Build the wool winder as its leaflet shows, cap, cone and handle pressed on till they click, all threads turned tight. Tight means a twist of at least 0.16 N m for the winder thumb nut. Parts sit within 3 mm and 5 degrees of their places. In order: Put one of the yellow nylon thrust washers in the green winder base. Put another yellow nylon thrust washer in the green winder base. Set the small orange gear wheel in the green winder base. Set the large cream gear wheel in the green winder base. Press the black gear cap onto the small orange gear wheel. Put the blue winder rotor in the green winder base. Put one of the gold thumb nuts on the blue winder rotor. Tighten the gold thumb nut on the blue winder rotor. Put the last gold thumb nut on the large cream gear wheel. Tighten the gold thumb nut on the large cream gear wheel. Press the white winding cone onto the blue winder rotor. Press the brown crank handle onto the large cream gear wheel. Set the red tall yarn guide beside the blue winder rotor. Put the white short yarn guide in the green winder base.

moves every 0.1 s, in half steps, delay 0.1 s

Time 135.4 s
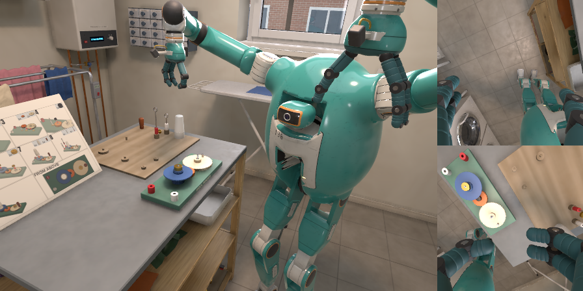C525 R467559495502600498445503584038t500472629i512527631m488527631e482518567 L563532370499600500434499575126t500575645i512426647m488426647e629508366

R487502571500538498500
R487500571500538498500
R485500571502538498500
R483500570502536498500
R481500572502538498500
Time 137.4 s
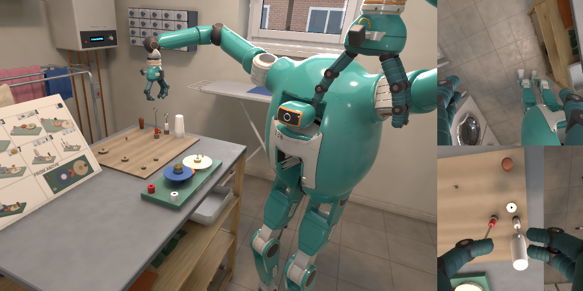C525 R436594562505600497548500588038t500472629i512527631m488527631e501520589 L563532371499600500434499575126t500575645i512426647m488426647e629509366

R496598501
R498580502
R500556502
R500532500
R500514500
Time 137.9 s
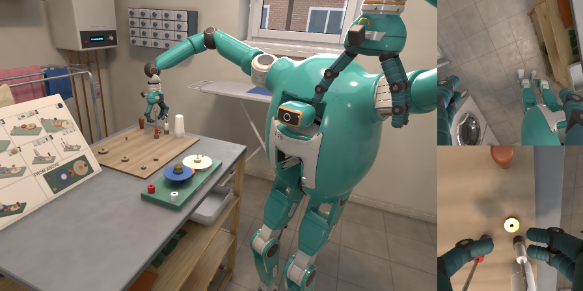C525 R435617563506600497549500587038t500472629i512527631m488527631e495524585 L563532370499600500434499575126t500575645i512426647m488426647e629509366

hold
hold
R502510500
R502524500i500499499
R504542500t500501501m500499500
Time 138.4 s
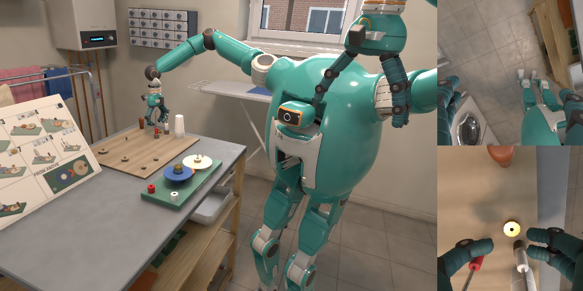C525 R436621563505600497549500587038t500472629i512527631m488527631e494525585 L563532370499600500434499575126t500575645i512426647m488426647e629509366

R504552500
R502544500t500501500
R500528500m500499500
R500512498
R502504500
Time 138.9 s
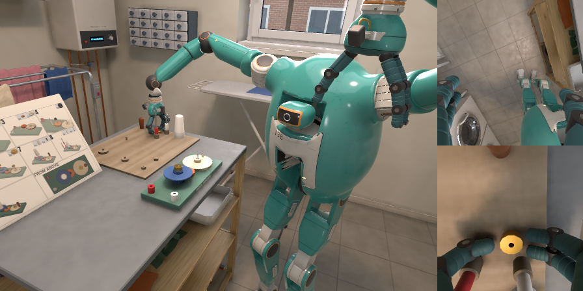C525 R436631563505600497549500587036t500473629i512526630m488526631e490528583 L563532370499600500434499575126t500575645i512426647m488426647e629509366

hold
Rt500503500i500496500m500496500
Rt500511500i500489500m500489500
Rt500501500i500499500m500498500
Rt500501500i500498500m500498500
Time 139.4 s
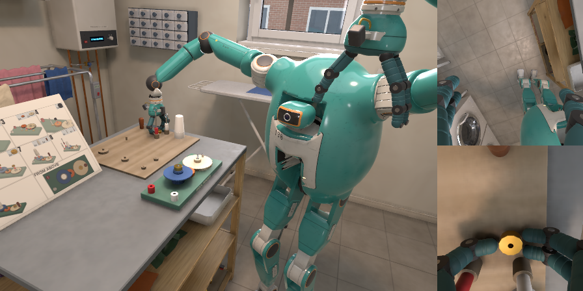C525 R436631563505600497549500587024t500479630i512520630m488520631e490528583 L563532370499600500434499575126t500575645i512426647m488426647e629509366

Rt500496500m500499500
Rt500500499i500497499m500496499
Rt500502500i500497500m500497500
Rt500506500i500495500m500496500
hold
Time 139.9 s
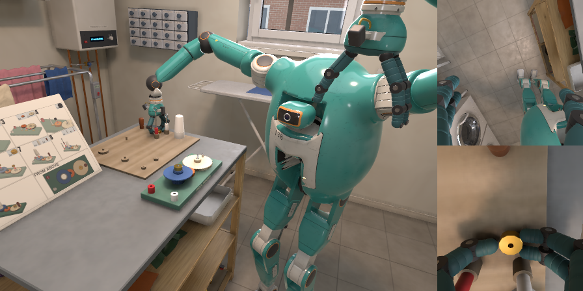C525 R436631563505600497549500587023t500478629i512519630m488518631e490528583 L563532370499600500434499575126t500575645i512426647m488426647e629509366

Rt500499500i500501500m500499500
Rt500501499i500499499m500498499
Rt500503497i500497498m500497497
Rt500504498m500496498
hold
Ri500497499
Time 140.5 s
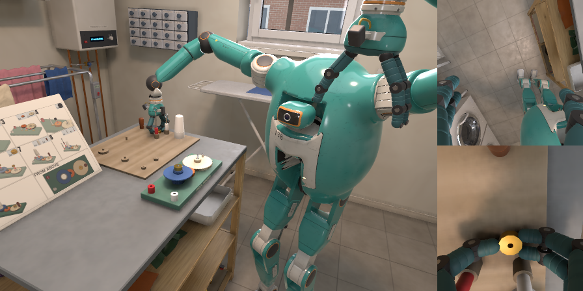C525 R436631563505600497549500587021t500480629i512518630m488517630e490528583 L563532370499600500434499575126t500575645i512426647m488426647e629509366

Rt500504499
hold
R500498500
R500488500i500496499
R500470500m500496498
R500438500
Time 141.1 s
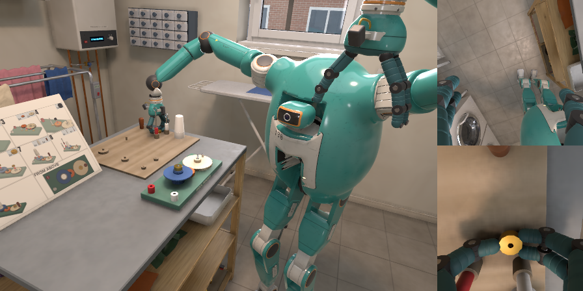C525 R436630563505600497549500587020t500480629i512518630m488517631e491528583 L563532370499600500434499575126t500575645i512426647m488426647e629509366

R500408500
R500394500
R502396500e532484522
R500398502
R500398498500498500500
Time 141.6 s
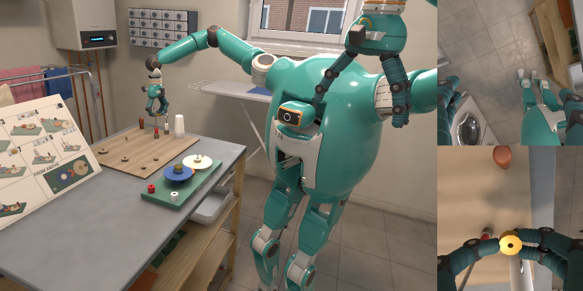C525 R436607563505600497549500587020t500480629i512517631m488517631e499522588 L563532370499600500434499575126t500575645i512426647m488426647e629509366

R510416487500488500500
R517436474500476500500
R522464464500468500500
R525488461498466502500
R525498459498464502500
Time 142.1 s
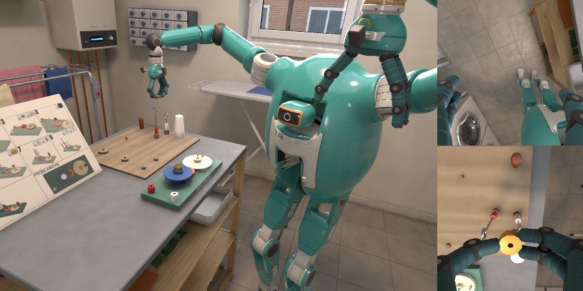C525 R439587558505600498535501594020t500480629i512517631m488517631e504520591 L563532370499600500434499575126t500575645i512426647m488426647e629508366

R525500459500462502500
R527500459500462500500
R527500459498462500500
R525500461498464502500
R525500461498464502500
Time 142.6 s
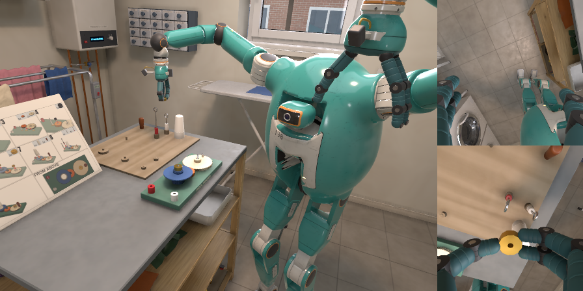C525 R447587547504600498500502600020t500480629i512517631m488517631e504520591 L563532370499600500434499575126t500575645i512426647m488426647e629508366

R527500459498464500500
R527500459498464500500
R527500461500464502500
R525500461500464502500
R525500459498464502500
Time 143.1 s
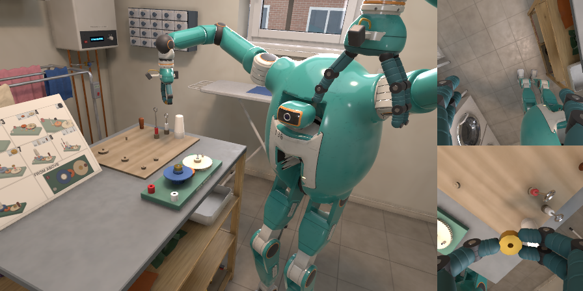C525 R454587536503600498466503594020t500480629i512517631m488517631e503520590 L563532370499600500434499575126t500575645i512426647m488426647e629508366

R525500459498464502500
R527500461500464500500
R527500461500464500500
R527500459500462502500
R527500459500462502500
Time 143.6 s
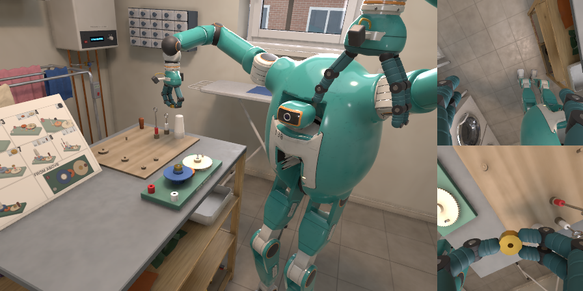C525 R461587525503600499436503577020t500480629i512517631m488517631e499520588 L563532370499600500434499575126t500575645i512426647m488426647e629508366

R525500459498464500500
R525498459498464500500
R527498461500464502500
R527500461500464502500i500495498
R525500459500464500500
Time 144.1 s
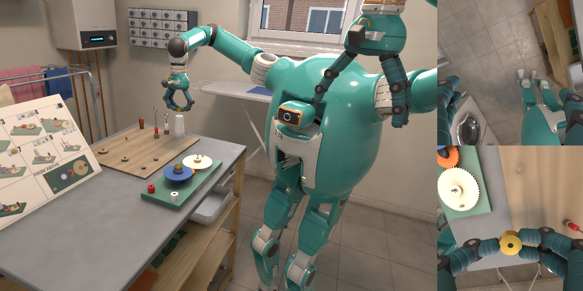C525 R468587513502600499413502550020t500480629i512517631m488517631e494520583 L563532370499600500434499575126t500575645i512426647m488426647e629508366

R525500461500464500500
R527500461500462500500
R525500459500464502500
R525500459500464502500e478498467
R527500459500464500500e478494465
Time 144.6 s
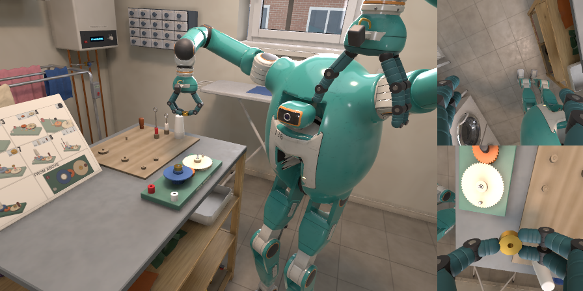C525 R475587502501600500402501517020t500480629i512517631m488517631e487522576 L563532370499600500434500575126t500575645i512426647m488426647e629508366

R527500459500464500500
R527506459500462500500
R525512461500464500500
R527522461500464502500
R525544461500464502500
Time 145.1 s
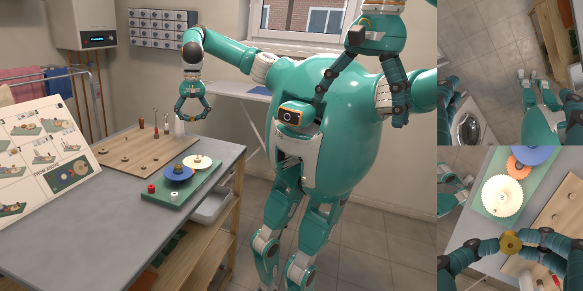C525 R482588491501600500402501482020t500480629i512517631m488517631e480522565 L563532370499600500434499575126t500575645i512426647m488426647e629508366

R525566463500466500500
R517578474500476500500
R510580483498486500500
R505562493498494500500
R500538498e495508489
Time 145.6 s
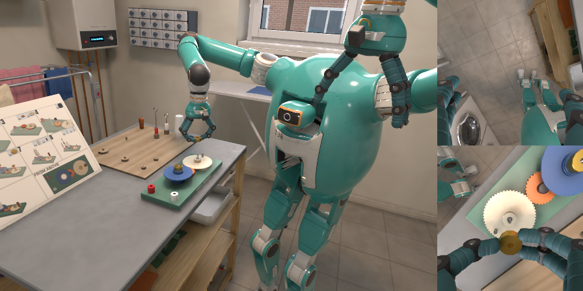C525 R487606483500600500409500458020t500480629i512517631m488517631e473529554 L563532370499600500434499575126t500575645i512426647m488426647e629508366

R500518500e499500494
hold
hold
hold
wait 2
R500500502500454500500
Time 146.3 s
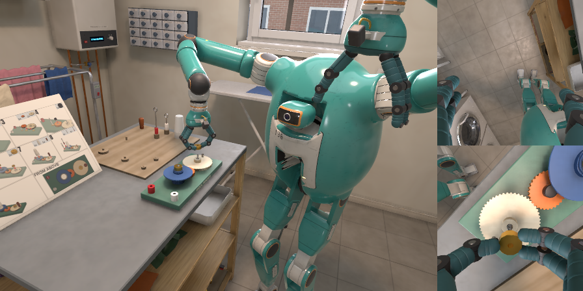C525 R487611483500600500410500457020t500480629i512517631m488517631e472530552 L563532370499600500434499575126t500575645i512426647m488426647e629508366

R498500502500408500500
R498500502500390502500
R498500502502390502500i500495497m500496499
R498500500502390500500e498496498
R498500500500392500500
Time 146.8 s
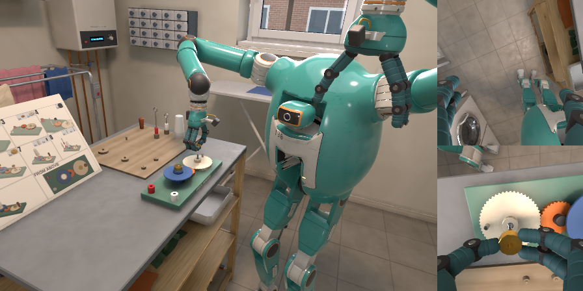C525 R487611483500600500463500407020t500480629i512517631m488517631e472531553 L563532371499600500434499575126t500575645i512426647m488426647e629508366

R498500500500390500500
R498498500500390500500
R498500500502390500500
R500500498502390502500e499498496
R500500498500390502500
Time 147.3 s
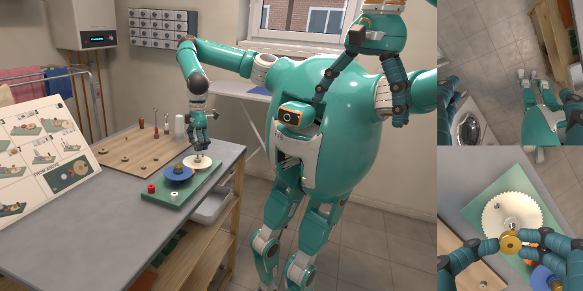C525 R486611483500600500561500420020t500480629i512517630m488516631e472531553 L563532371499600500434499575126t500575645i512426647m488426647e629509366

R500500498500400500500
R500500500500436500500
hold
R500498500500496500500
hold
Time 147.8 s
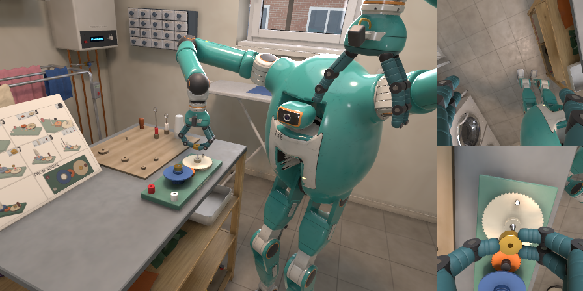C525 R486611483500600500598500479020t500480629i512517630m488516631e472531553 L563532370499600500434499575126t500575645i512426647m488426647e629509366

hold
R500502500i500497498m500496498
R500506500
R500508500498500500500
R502510498
R502510500498500498500
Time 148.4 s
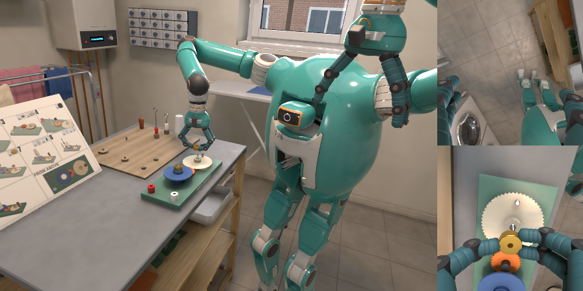C525 R486612483500600499598500479020t500480629i512517630m488516631e472532553 L563532370499600500434499575126t500575645i512426647m488426647e629509366

R502512500498500498500
R502512500498500500500
R502510498498500500500
R502510498
R502510500498500500500
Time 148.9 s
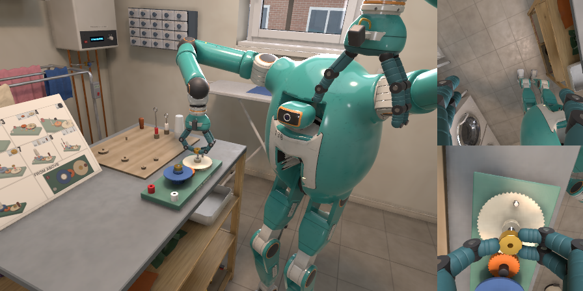C525 R487615482501600498598499479020t500480629i512517630m488516631e472533553 L563532370499600500434499575126t500575645i512426647m488426647e629509366

R502512500
R500512500498500500500
R500512500
R500510500
R500510500
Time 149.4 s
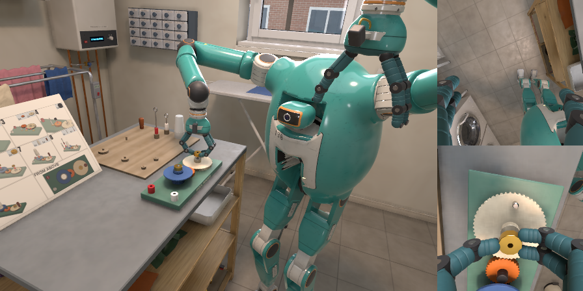C525 R487618482501600496598498479020t500480629i512517630m488516631e472535553 L563532370499600500434499575126t500575645i512426647m488426647e629509366

R500510500
R500510500
hold
hold
R500502500500544498500
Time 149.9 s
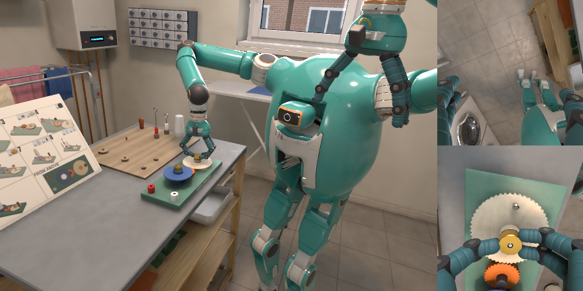C525 R487620482501600496598498479020t500480629i512517630m488516631e472536553 L563532371499600500434499575126t500575645i512426647m488426647e629509366

R500502500500586496500t500506497i500495498m500495497
R500502502500602496500
R500502502502604496500
R502500500503602494500m500494498e500498498
R502500500501602494500
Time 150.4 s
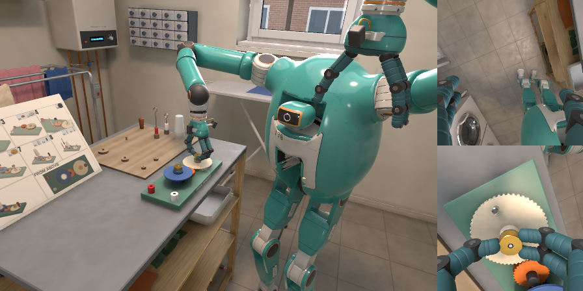C525 R487620483501600496561496421020t500480629i512517630m488517630e471537553 L563532370499600500434499575126t500575645i512426647m488426647e629509366

R502500500500602496500
R504502500500602496500
R504500500500602496500
R504500500501600494500e500498498
R504500500501602494500
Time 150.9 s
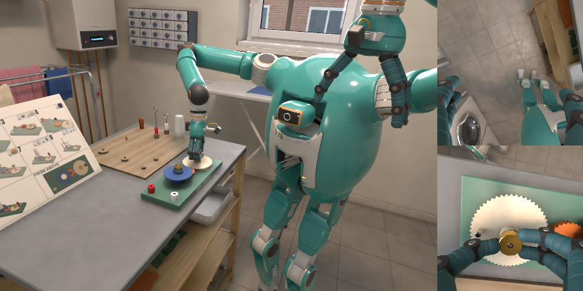C525 R487620483501600496470496405020t500480629i512517630m488517631e472538554 L563532370499600500434499576126t500575645i512426647m488426647e629508366

R506500499503602494500
R506502499503602494500
R506502499500602496500
R506500497500602496500
R504500497501602494500e499500496
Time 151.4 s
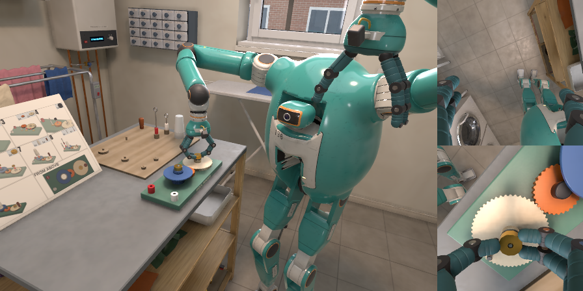C525 R488620483501600496405500470020t500480629i512517630m488517631e472539554 L563532371499600500434499575126t500575645i512426647m488426647e629508366

R504500497501602494500
R505502495501604494500
R505502495501602494500
R503502494500596496500t500504498i500495498m500494498
R503502494500564498500t500501499i500498499m500498499e498498498
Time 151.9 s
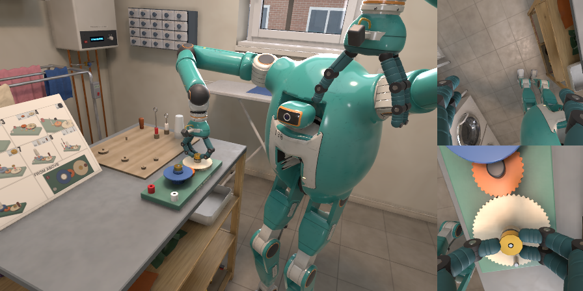C525 R488620482501600497421503561020t500481629i512518630m488518631e471540554 L563532371499600500434500575126t500575645i512426647m488426647e629509366

R502500496498530498500t500499500i500501500m500501500
R502500496498510498500t500498500i500502500m500502500
Rt500496500i500503500m500503500
Rt500495500i500504500m500504500
Ri500505500m500505500
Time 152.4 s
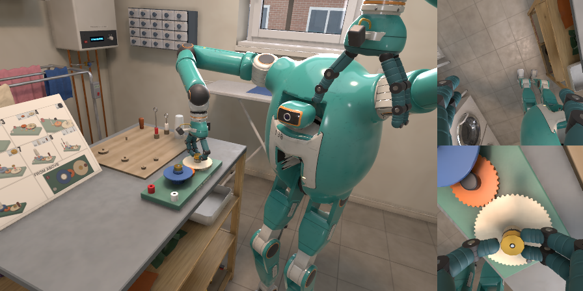C525 R488620482502600496444504583025t500478629i512520630m488520631e471539553 L563532370499600500434499575126t500575645i512426647m488426647e629508366

hold
R500500500500492500500i500502500
R500500500500454502500
R500500500500414504500m500499500
R502500502499396506500m500499500
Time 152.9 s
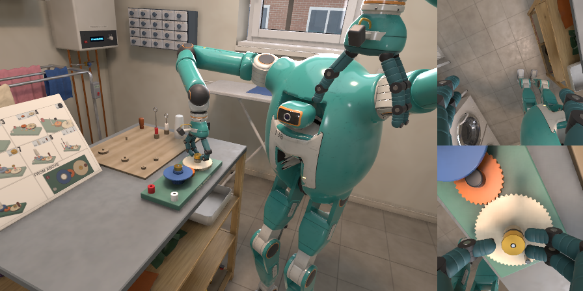C525 R488620482502600496433504574034t500474629i512525630m488525631e471539553 L563532370499600500434499575126t500575645i512426647m488426647e629508366

R502500502498394504500
R500500502498392504500e502492500
R500500502500392504500
R500500502499392506500
R500502502499392506500
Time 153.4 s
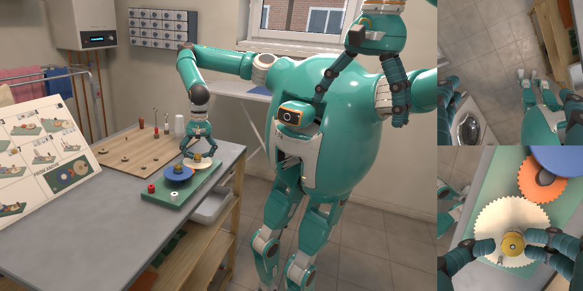C525 R488620482502600496401501483033t500474629i512525630m488524631e471538553 L563532371499600500434499575126t500575645i512426647m488426647e629508366

R498500502500392504500
R498500502500394504500e500492500
R498500502498392504500
R498500500498390504500
R498500500500392504500
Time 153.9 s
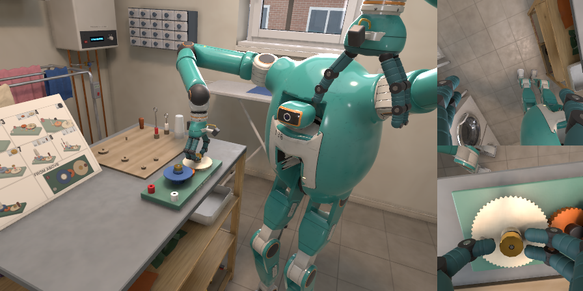C525 R488620483501600496463497407033t500474629i512525630m488524631e472538554 L563532370499600500434499575126t500575645i512426647m488426647e629509366

R498500500499392506500
R498500500499392506500e499492496
R498500500500392504500
R500500498500394504500
R498498498498392504500
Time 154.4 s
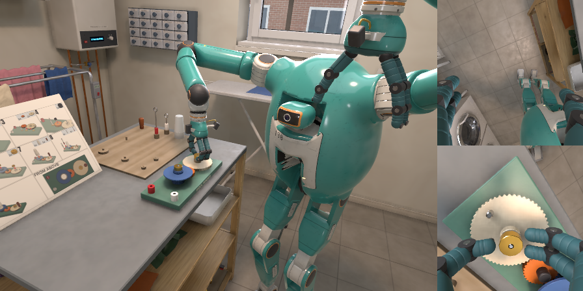C525 R487621483502600496559496420033t500474629i512525630m488524631e471537553 L563532370499600500434499575126t500575645i512426647m488426647e629509366

R500500498500392504500
R500500498499392506500e500494496
R500500498497390506500
R500498498498390504500
R500502500500392504500
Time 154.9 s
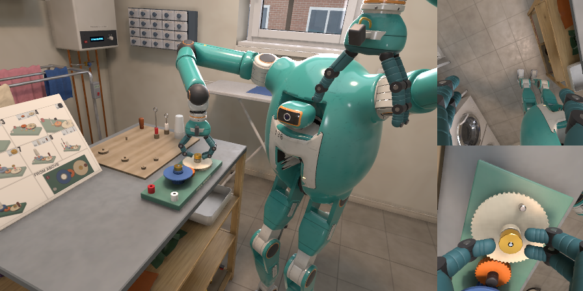C525 R487620482501600496600499508033t500474629i512525630m488524631e472536553 L563531371499600500434499576126t500575645i512426647m488426647e629508366

R500500498499392506500
R500500498499390506500e499494494
R502500498500392504500t500504501i500496501m500495500
R502500500500394504500t500511501i500488501m500489500
R502500500498400504500t500501499i500499499m500498499
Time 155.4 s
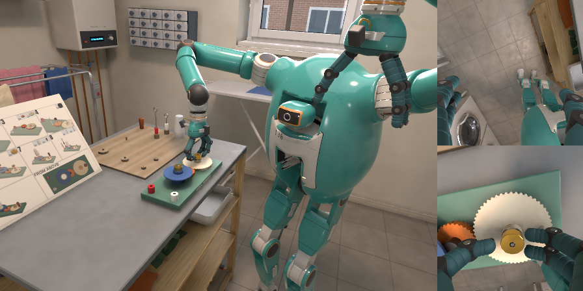C525 R488620482502600496545502589032t500475629i512524631m488523631e471536552 L563532370499600500434499575126t500575645i512426647m488426647e629508366

R500500500498436504500t500500499i500499500m500497500
R498500498500476502500i500497498m500499499
Rt500502499i500494498m500495499
Rt500505498i500492497m500494498
hold
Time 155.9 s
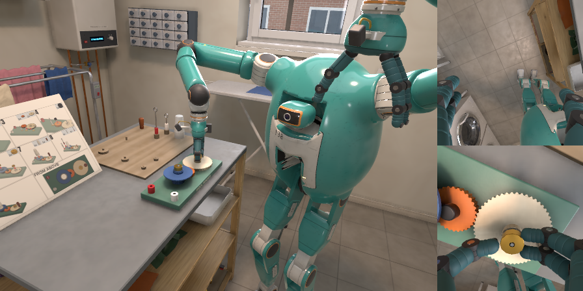C525 R488620482501600497498503600024t500479629i512520631m488518631e471536552 L563532371499600500434499575126t500575645i512426647m488426647e629508366

R498498498500508500500t500504498i500492497m500494497
R499498496500544498500
R499500496500586496500e498496500
R498500498500606496500
R496498498500610496500m500494498
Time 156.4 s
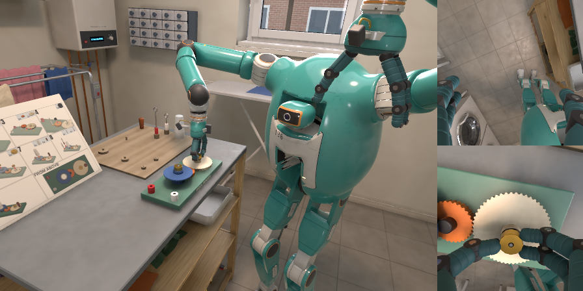C525 R488620482502600497529503596021t500481628i512519631m488517630e471536552 L563532371499600500434499575126t500575645i512426647m488426647e629509366

R496498498500610496500
R498498500500610496500
R498500500500608496500e502498502
R498500502500608496500
R498500502501608494500
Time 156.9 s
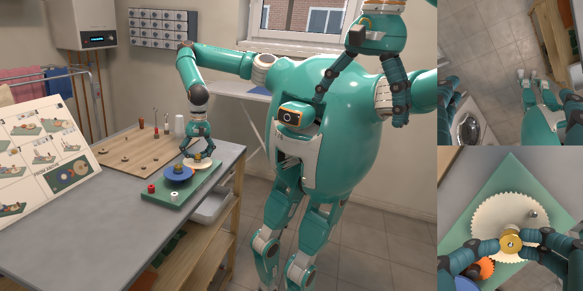C525 R488620482501600496597500526020t500480628i512518631m488516631e471536552 L563532370499600500434499575126t500575645i512426647m488426647e629509366

R500500502501610494500
R500500502502608496500
R501500504503608494500e500498500
R503500504501606494500
R504500502500606496500
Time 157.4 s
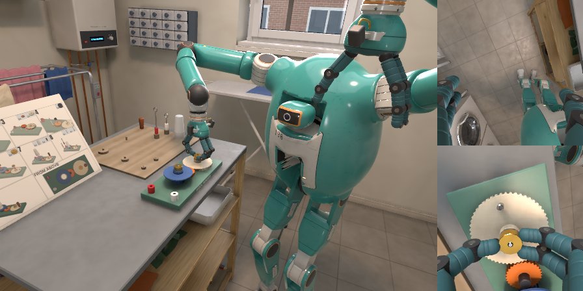C525 R487620482501600496573497431020t500480628i512518631m488516631e471537553 L563532370499600500434499575126t500575645i512426647m488426647e629509366

R506500503501606494500
R506500503501608494500
R506500501501606494500e500498500
R508500501501606494500
R508500499501608494500
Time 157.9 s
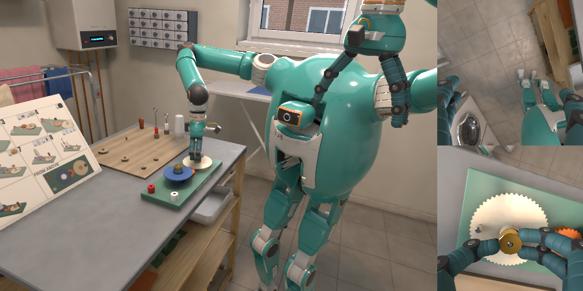C525 R487620483501600496481497402020t500480628i512518631m488516631e472538554 L563532370499600500434499575126t500575645i512426647m488426647e629509366

R508500499501606494500
R508500497500606496500
R508500497500606496500e499500496
R507500495501606494500e499498496
R507500495501606494500
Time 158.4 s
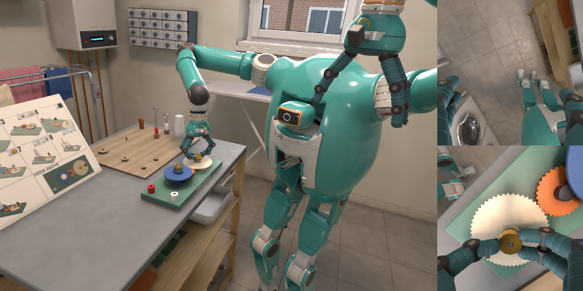C525 R487620483501600496407499464020t500480628i512518631m488516630e472538554 L563532371499600500434500575126t500575645i512426647m488426647e629509366

R507500493501606494500
R505500493499606496500
R503500492499606496500
R503500492500600496500t500503499i500495498m500496499e497500496
R503500492500570496500t500501500i500498500m500499500
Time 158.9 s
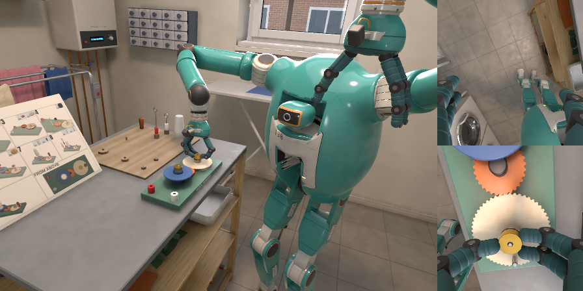C525 R488620483501600496419503559021t500480628i512518631m488516630e472540554 L563532371499600500434499575126t500575645i512426647m488426647e629509366

R501500492498534498500t500499500i500501500m500501500
Rt500498500i500502500m500502500
Rt500496500i500503500m500503500
Rt500495500i500504500m500504500
Ri500505499m500506500
